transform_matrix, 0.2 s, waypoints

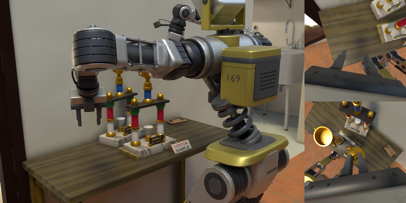R 398 -96 363, 20 23 -95, 75 -66 0, 15. L 318 341 206, 37 -20 -91, -48 -88 0, 50. Base. Camera -617 893 532, 72 -65 -24, -67 -74 -1
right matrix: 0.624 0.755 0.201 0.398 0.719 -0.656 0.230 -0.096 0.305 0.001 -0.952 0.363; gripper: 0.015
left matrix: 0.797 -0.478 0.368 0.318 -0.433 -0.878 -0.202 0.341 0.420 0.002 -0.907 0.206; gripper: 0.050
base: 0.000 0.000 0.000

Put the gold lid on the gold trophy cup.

right matrix: 0.631 0.748 0.205 0.396 0.712 -0.664 0.229 -0.059 0.307 0.001 -0.952 0.396; gripper: 0.008
left matrix: 0.796 -0.482 0.366 0.318 -0.437 -0.876 -0.204 0.341 0.419 0.003 -0.908 0.206
